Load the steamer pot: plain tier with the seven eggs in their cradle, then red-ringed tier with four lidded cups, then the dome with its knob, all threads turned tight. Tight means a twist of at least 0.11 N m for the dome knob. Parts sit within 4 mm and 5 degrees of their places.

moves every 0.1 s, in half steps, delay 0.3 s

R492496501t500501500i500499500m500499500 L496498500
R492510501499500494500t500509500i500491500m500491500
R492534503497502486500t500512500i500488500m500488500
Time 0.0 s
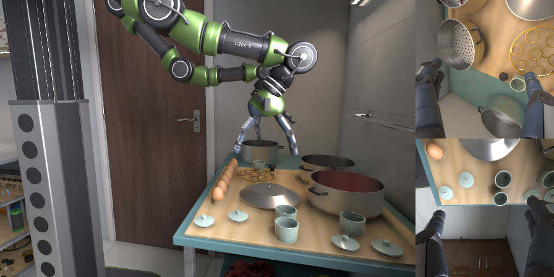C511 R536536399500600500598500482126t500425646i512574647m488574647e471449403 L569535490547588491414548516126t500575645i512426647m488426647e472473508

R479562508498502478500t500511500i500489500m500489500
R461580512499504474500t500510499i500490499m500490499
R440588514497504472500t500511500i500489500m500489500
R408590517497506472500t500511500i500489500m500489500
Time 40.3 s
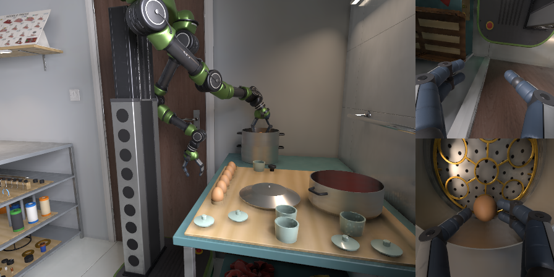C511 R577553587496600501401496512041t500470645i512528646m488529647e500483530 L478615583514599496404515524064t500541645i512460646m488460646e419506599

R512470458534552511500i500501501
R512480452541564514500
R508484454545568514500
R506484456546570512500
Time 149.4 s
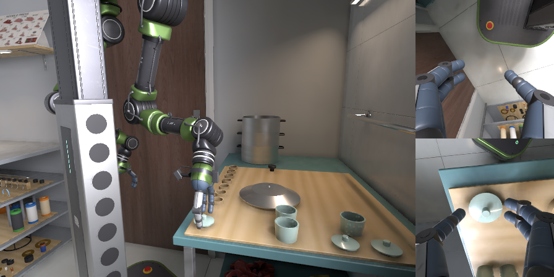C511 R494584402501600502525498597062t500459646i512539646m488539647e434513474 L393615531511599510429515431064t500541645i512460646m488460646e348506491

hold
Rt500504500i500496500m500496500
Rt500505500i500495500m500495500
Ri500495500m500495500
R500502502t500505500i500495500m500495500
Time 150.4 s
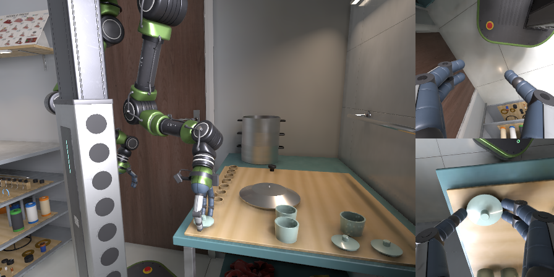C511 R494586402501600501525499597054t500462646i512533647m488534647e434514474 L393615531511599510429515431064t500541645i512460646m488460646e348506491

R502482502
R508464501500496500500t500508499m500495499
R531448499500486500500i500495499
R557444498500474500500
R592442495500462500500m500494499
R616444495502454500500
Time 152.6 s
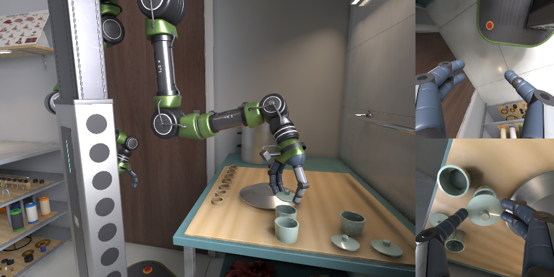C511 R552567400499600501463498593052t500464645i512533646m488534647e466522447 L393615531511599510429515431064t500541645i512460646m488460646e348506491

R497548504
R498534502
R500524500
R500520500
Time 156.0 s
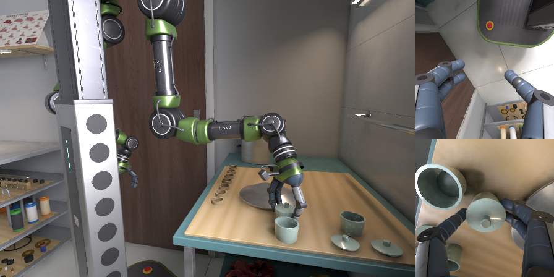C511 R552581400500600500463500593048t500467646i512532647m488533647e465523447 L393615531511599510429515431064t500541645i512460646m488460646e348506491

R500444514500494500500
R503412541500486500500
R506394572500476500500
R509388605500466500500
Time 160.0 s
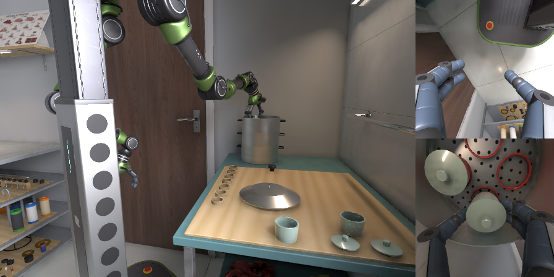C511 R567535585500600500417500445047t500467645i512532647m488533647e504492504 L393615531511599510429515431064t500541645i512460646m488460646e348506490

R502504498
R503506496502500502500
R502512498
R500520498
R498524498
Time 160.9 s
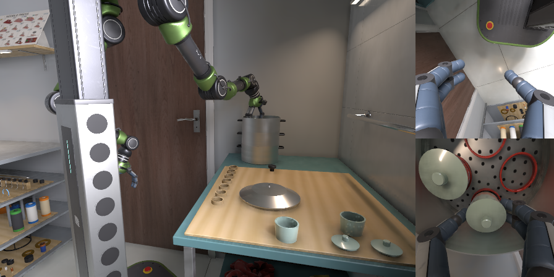C511 R568539585499600501417499445047t500467645i512532647m488533647e505492504 L393615531511599510429515431064t500541645i512460646m488460646e348506490

hold
Rt500507499i500494499m500494499
Rt500501500i500500501m500500501
Rt500498500i500502500m500502500
R498494498t500497500i500503500m500503500
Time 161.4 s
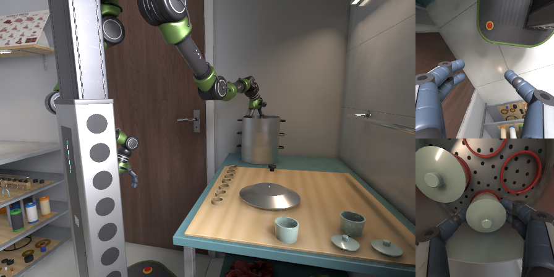C511 R568541585499600501417499445049t500467646i512533647m488534647e504492504 L393615531511599510429515431064t500541645i512460646m488460646e348506490

R498472498t500496500i500504500m500504500
R499444494t500494500i500505500m500505500
R502416478500502500500t500496500m500503500
R506404450500508500500
R511412409500514500500
R518430371498522502500m500500499
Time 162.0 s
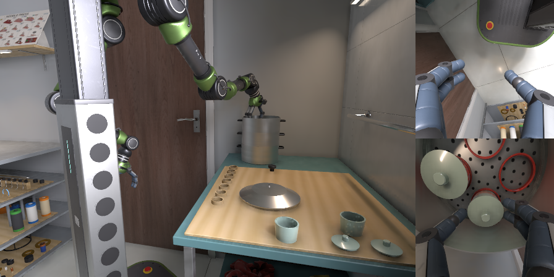C511 R568535584499600501417500445059t500461646i512537647m488538647e504492504 L393615531511599510429515431064t500541645i512460646m488460646e348506490

R521456341498526502500
R523474329498530502500
R524492325498532502500
R524502325498534502500
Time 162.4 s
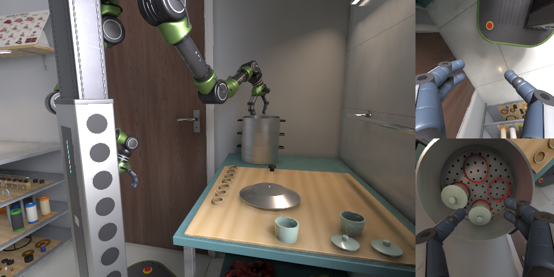C511 R571520565499600501411500454061t500460645i512538647m488539647e505499496 L393615531511599510429515431064t500541645i512460646m488460646e348506490

R524510325498536500500
R524516325498538500500
R524520325498540500500
R524524325498540502500
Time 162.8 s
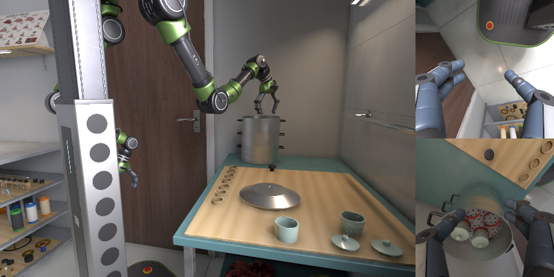C511 R574520540499600501405499470061t500460645i512538647m488539646e504506485 L393615531511599510429515431064t500541645i512460646m488460646e348506490

R523526327498542502500
R523530327498542502500
R521532329498544500500
R521534329498544500500
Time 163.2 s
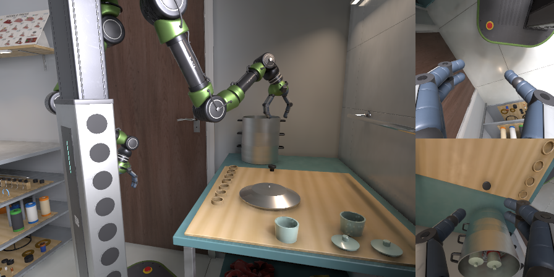C511 R579523510499600501400499492061t500460645i512538647m488539646e500512471 L393615531511599510429515431064t500541645i512460646m488460646e348506490

R521536331498544500500
R521538331498544500500
R520540333498546500500
R522540333498546500500
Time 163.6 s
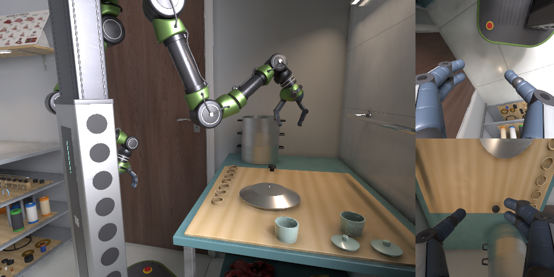C511 R583530478499600501402498521061t500460645i512538647m488539646e496517458 L393615531511599510429515431064t500541645i512460646m488460646e348506490

R522542333498546500500
R522544335498544500500
R520548335498542500500
R522548337498542500500
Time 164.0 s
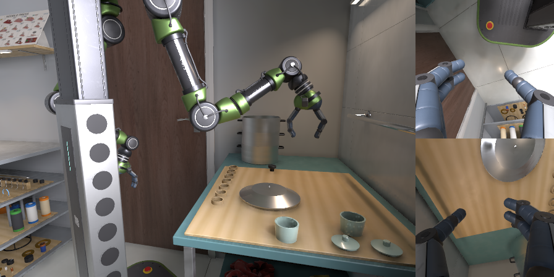C511 R587536453498600502410498544061t500460645i512538647m488539646e495518452 L393615531511599510429515431064t500541645i512460646m488460646e348506490

R522550337498540500500
R522552337498540498500
R522556337498538498500
R521558339498536500500
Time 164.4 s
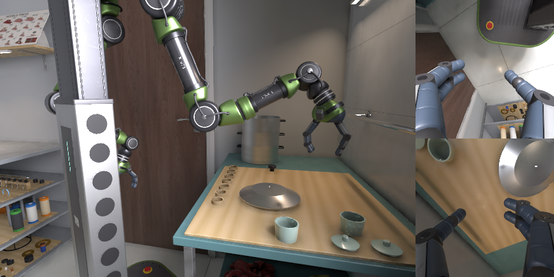C511 R591545421498600502426497567061t500460645i512538647m488539646e498516443 L393615531511599510429515431064t500541645i512460646m488460646e348506490

R521562341498534500500
R520566345498532500500
R519570355498530498500
R518570371498524498500
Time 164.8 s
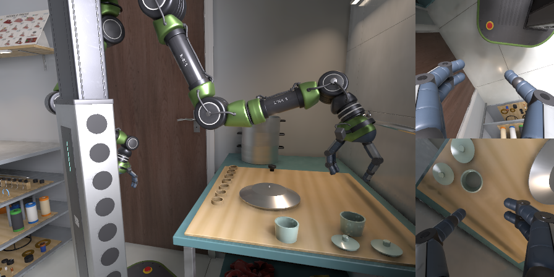C511 R595554396499600502440497580061t500460645i512538647m488539646e503514436 L393615531511599510429515431064t500541645i512460646m488460646e348506490

R514564405498518498500
R508554439496512499500
R505534472
R502516490
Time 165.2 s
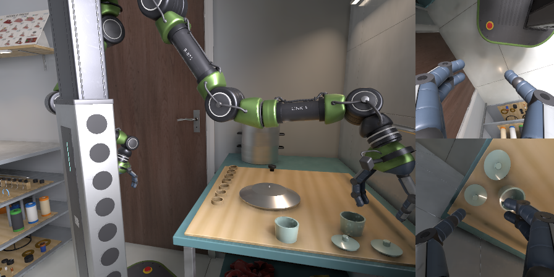C511 R598567372499600503455497589061t500460645i512538647m488539646e512507425 L393614531511599510429515431064t500541645i512460646m488460646e348506490

hold
hold
hold
hold
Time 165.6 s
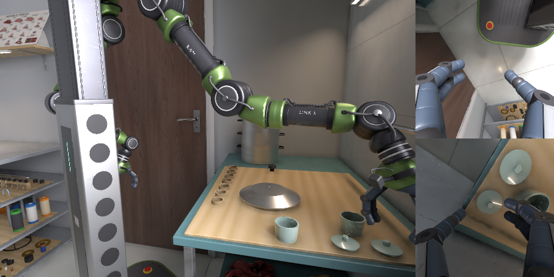C511 R599573366499600502459498591061t500460645i512538647m488539646e516502421 L393615531511599510429515431064t500541645i512460646m488460646e349506490

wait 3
R480486511t500499500i500502500m500501500
R456478521
R421480533
R402490542t500499500
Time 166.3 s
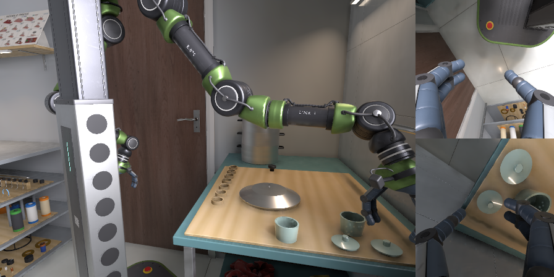C511 R599573366499600501459499591061t500460645i512538647m488539646e516502421 L393615531511599510429515431064t500541645i512460646m488460646e349506490

R404506540
R426516532
R459516517
R483510507
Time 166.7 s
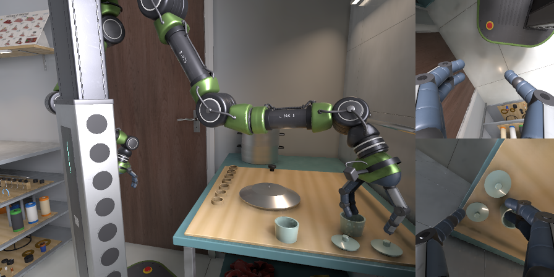C511 R586570372500600501458499591063t500459645i512540647m488540646e505511426 L393615531511599510429515431064t500541645i512460646m488460646e349506490

hold
hold
hold
R498520502
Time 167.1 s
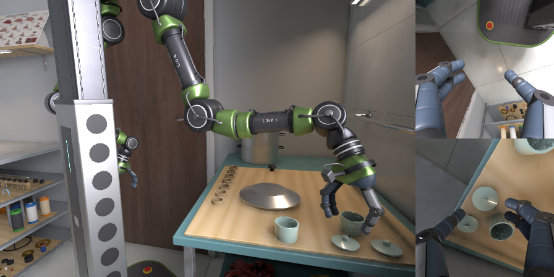C511 R579573374499600501459499591063t500459645i512540647m488540646e496516431 L393614531511599510429515431064t500541645i512460646m488460646e348506491

R498542502
R498558502
R498554502
R498548502
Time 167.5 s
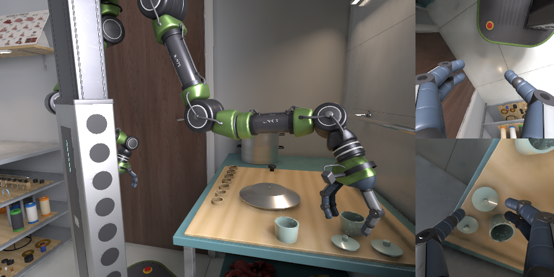C511 R579574375499600501458499591063t500459645i512540647m488540646e496515431 L393615531511599510429515431064t500541645i512460646m488460646e348506490

R498540502
R498526502
hold
hold
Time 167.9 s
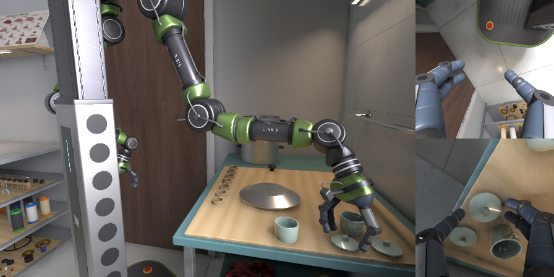C511 R579584375499600501459498591063t500459645i512540647m488540646e497515430 L393614531511599510429515431064t500541645i512460646m488460646e348506491

hold
Rt500504500i500496500m500496500
Rt500505500i500495500m500495500
hold
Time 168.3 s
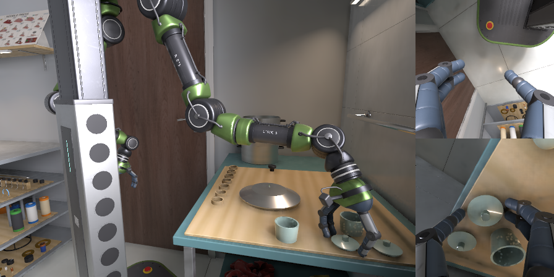C511 R579586375499600501458499591063t500459645i512540647m488540646e497515430 L393615531511599510429515431064t500541645i512460646m488460646e348506491

Rt500505500i500495500m500495500
Rt500505500i500495500m500495500
Rt500505500i500495500m500500501
Rt500499500i500495500m500501500
Rt500501500i500499500m500499500
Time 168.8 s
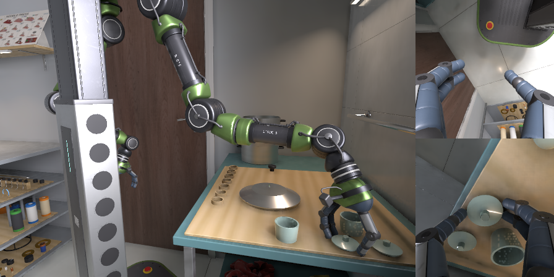C511 R579586375500600501458499591055t500463645i512536647m488535646e497515430 L393615531511599510429515431064t500541645i512460646m488460646e348506491

Rt500504499i500497499m500496499
Rt500508499i500495499m500494499
R498498500
R496482501
R489462504i500495499
R466444510
R438434518500502500500
R404430526502504500500
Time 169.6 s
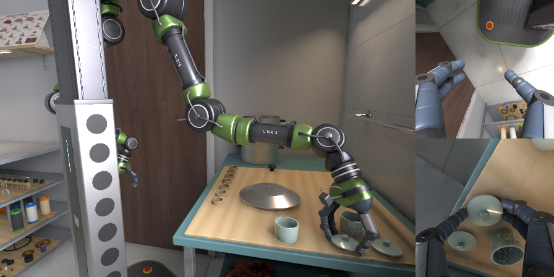C511 R579585375499600501458499591052t500464645i512533647m488534646e497515430 L393615531511599511429515431064t500541645i512460646m488460646e348506491

R385430531
R377438534502506500500
R383452531500506500500
R409476525
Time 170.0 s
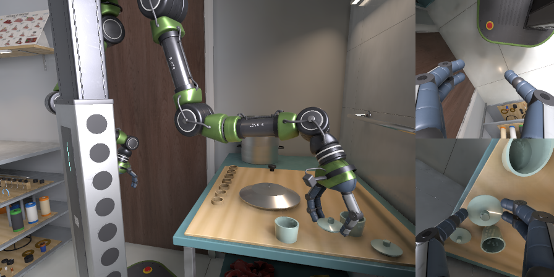C511 R565573378500600502460499592052t500464645i512533647m488534646e484520437 L393615531511599511429515431064t500541645i512460646m488460646e348506490

R434494517500504502500
R464504510
hold
hold
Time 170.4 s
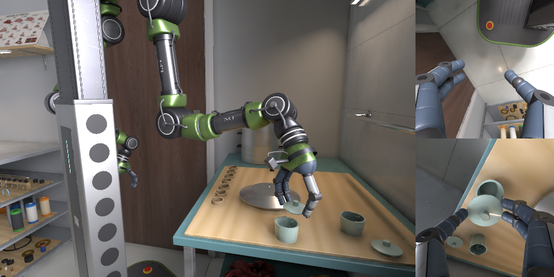C511 R549567383500600501462499593052t500464645i512533647m488534646e470522444 L393615531511599510429515431064t500541645i512460646m488460646e348506491

hold
R498522502
R498542502
R498548502
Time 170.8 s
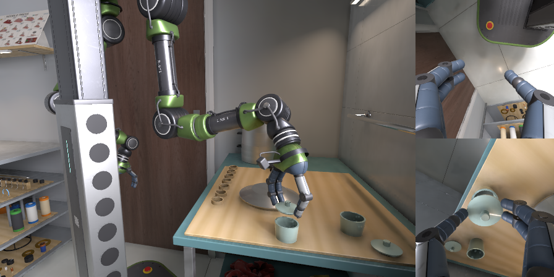C511 R547568383499600501463499593052t500464645i512533647m488534646e468522445 L393614531511599510429515431064t500541645i512460646m488460646e348506491

R498536502
R498526502
R498520502
R500514502
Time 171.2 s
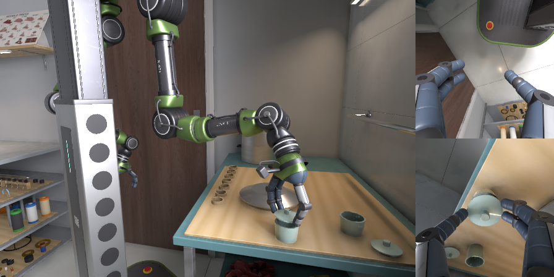C511 R547574383499600502463498593052t500464645i512533647m488534646e468522445 L393615531511599510429515431064t500541645i512460646m488460646e348506491

hold
hold
R498500500
hold
